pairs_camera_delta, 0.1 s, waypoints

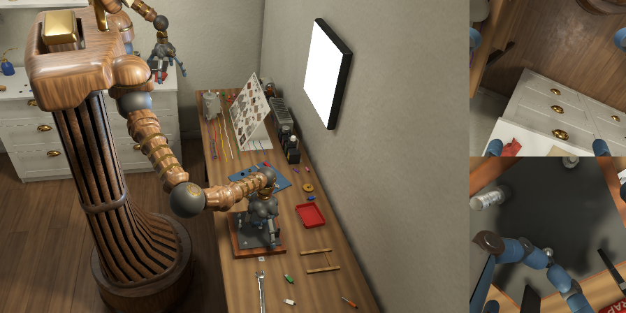R 114 295 1646, -2 77 64, 93 -22 29, 6, tips 0 -13 163, 116 0 177, 0 13 163, -119 0 176. L -395 -484 2178, -2 77 64, -17 63 -76, 195, tips 0 110 179, 110 0 179, 0 -110 179, -110 0 179. Base. Camera 2166, 2 -77 -64

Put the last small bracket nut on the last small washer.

R: position x=-1 y=+7 z=+6 rotation rx=-0.5 ry=-0.1 rz=+0.1 grip=-6 thumb thumb_x=+0 thumb_y=+4 thumb_z=-3 index index_x=+0 index_y=+0 index_z=+0 middle middle_x=+1 middle_y=-5 middle_z=-4 ring ring_x=+0 ring_y=+0 ring_z=+0 | L: position x=-1 y=+0 z=-1 rotation rx=+0.0 ry=-0.3 rz=-0.4 | base forward=+0 left=+0 turn_left=+0.0
